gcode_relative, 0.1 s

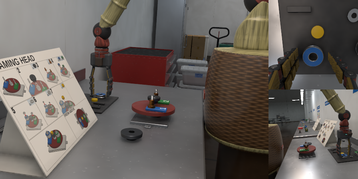R 672 -114 43, 0 0 -100, 100 2 0, 66. Camera 264 1150 373, 19 -95 -23, -98 -20 5

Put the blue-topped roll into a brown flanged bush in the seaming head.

G91 G1 X-0.2 Y0.0 Z-1.0 A0.0 B0.0 C0.0 S36.3
